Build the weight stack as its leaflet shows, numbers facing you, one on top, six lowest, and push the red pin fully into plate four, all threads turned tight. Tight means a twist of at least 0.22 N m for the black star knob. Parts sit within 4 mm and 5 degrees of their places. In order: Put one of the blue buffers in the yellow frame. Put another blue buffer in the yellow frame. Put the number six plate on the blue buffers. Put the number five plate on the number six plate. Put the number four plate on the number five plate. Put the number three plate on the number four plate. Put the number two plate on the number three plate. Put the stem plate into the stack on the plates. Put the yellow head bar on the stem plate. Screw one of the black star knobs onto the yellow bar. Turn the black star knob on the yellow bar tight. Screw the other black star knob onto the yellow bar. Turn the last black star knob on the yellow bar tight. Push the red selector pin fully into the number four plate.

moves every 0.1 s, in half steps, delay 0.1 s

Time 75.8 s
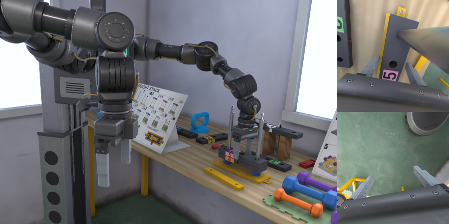C514 R473574407500600500525500597110e415487405 L580618545495600496424494436072e544520589

L498432500
L498410502
L500396502
L500390500502496498500
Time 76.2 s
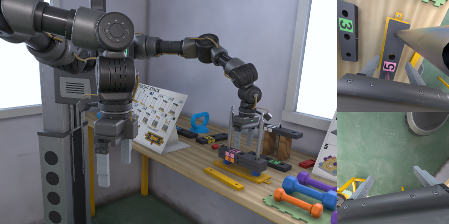C514 R473574407500600500525500597110e415487405 L580605545496600495424494436072e545511592

L498392502506490494500
L498398504506476494500
L497404508504460496500
L495418514502446500500e487448511
